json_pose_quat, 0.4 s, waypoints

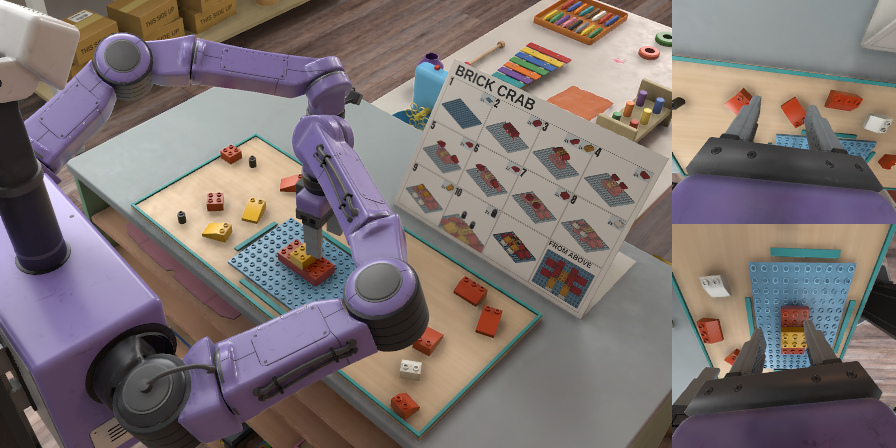R 481 -47 90, 0 0 -100, -95 -30 0, 54. L 609 101 69, 0 0 -100, 3 -100 0, 62. Base. Camera -112 -772 1004, 47 55 -68, 76 -65 0
{"right": {"position": [0.481, -0.047, 0.090], "rotation": [0.003, -0.806, 0.592, -0.001], "gripper": 0.054}, "left": {"position": [0.609, 0.101, 0.069], "rotation": [0.001, -1.000, -0.013, -0.002], "gripper": 0.062}, "base": [0.000, 0.000, 0.000]}

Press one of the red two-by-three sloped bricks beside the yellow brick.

{"right": {"position": [0.565, -0.155, 0.078], "rotation": [0.003, -0.965, 0.262, 0.002]}, "left": {"position": [0.614, 0.062, 0.064], "rotation": [0.002, -1.000, -0.013, -0.001]}}
